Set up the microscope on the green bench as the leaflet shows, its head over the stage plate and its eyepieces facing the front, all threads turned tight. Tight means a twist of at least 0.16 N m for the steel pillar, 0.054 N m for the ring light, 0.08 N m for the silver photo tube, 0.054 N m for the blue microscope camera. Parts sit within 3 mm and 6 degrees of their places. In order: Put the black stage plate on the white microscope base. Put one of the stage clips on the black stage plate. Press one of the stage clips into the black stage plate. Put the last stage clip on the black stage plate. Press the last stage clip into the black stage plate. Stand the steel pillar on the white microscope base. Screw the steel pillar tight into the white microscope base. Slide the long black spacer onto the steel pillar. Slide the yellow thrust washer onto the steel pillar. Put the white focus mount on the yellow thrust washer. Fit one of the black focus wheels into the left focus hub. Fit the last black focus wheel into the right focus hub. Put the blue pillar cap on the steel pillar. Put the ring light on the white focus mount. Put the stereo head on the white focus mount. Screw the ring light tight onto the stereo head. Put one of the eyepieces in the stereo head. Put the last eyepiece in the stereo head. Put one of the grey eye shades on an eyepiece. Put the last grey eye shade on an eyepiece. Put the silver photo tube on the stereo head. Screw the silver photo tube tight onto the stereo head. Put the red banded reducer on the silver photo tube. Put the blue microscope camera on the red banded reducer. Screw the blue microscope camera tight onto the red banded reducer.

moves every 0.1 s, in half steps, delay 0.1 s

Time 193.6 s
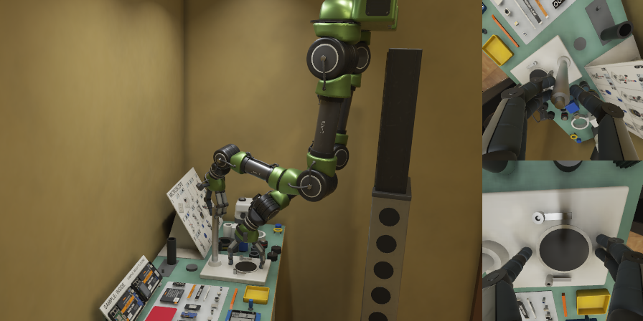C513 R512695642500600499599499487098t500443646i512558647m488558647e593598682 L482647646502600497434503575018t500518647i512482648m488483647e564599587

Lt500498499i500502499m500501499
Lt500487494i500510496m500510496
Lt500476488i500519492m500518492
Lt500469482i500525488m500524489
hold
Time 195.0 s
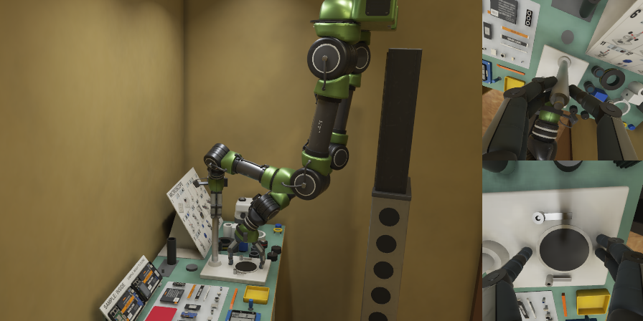C513 R512695642500600499599500487098t500443646i512559647m488558647e593598682 L482648646499600496507505600014t500515645i512484646m488485646e558598591

L504498501501606498500
L504498501501594498500
L502496501501570498500
L502496501501542498500
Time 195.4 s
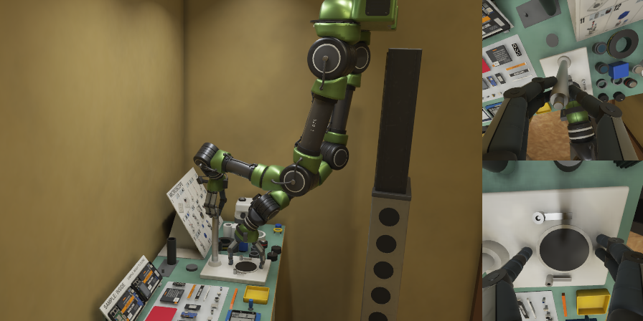C513 R512695642500600499599500487098t500443646i512559647m488558647e593598682 L483648646497600497560504580014t500515645i512484646m488485646e550597594

hold
hold
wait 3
L502496501
L502494501
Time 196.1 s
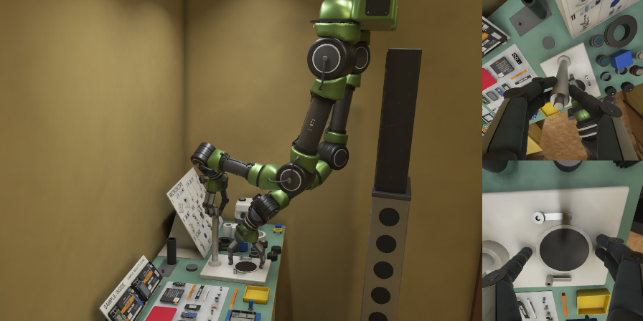C513 R512695642500600499599500487098t500443646i512559647m488558647e593598682 L483648646498600497566504575014t500515645i512484647m488485646e549597595

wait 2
Lt500478490i500519492m500518493
Lt500492497i500507498m500506498
Lt500501500i500499500m500499500
Lt500502500i500498500m500498500
Lt500503500i500497500m500497500
Lt500504499i500497499m500497499
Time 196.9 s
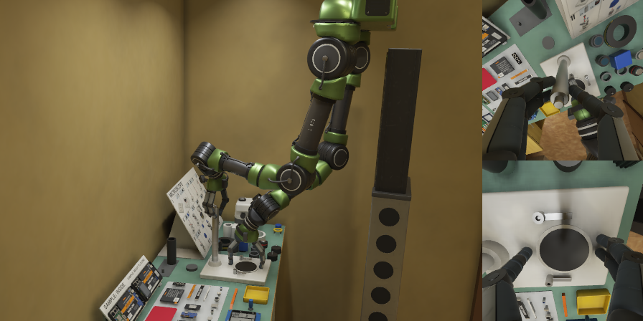C513 R512695642500600499599500487098t500443646i512558647m488558647e593598682 L483647646498600497566504575021t500518645i512480647m488481647e549596595

L502498501t500509500i500492499m500491499
Lm500492500
Lt500506501i500495500
hold
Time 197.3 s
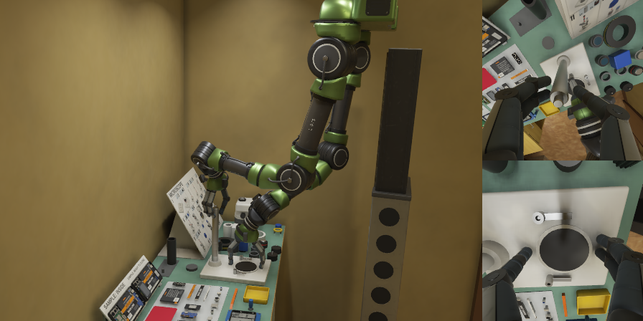C513 R512695642500600499599500487098t500443646i512558647m488558647e593598682 L483647646498600497566504575038t500528645i512473646m488473646e549596595

Lt500502500
Lt500501500
L502500501499498502500
L500500500499484502500
L500500500500466500500
L501500498500440500500
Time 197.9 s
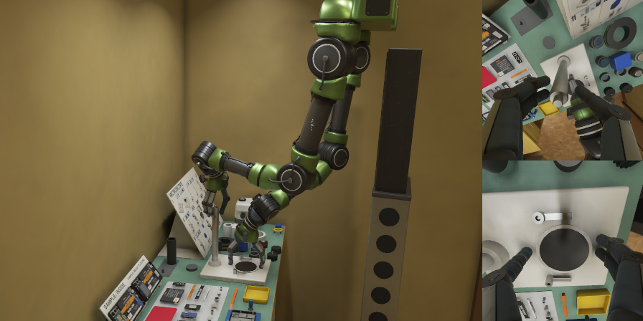C513 R512695642500600499599500487098t500443646i512558647m488558647e593598682 L483647646498600496560504580038t500528645i512473646m488473646e550597594

L501500498502420501500
L501498498501404502500
L501498498501396502500
L500498500500392500500
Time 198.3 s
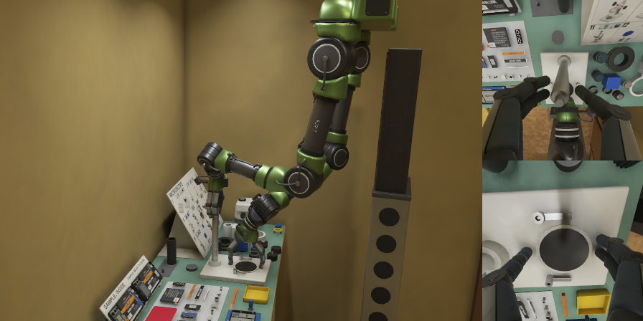C513 R512695642500600499599499487098t500443646i512558647m488558647e593598682 L483647646499600496513504599038t500528645i512473646m488473646e557598591

L500500500500390500500
L500500500502394501500
L500498500501402502500
L500498500501422502500
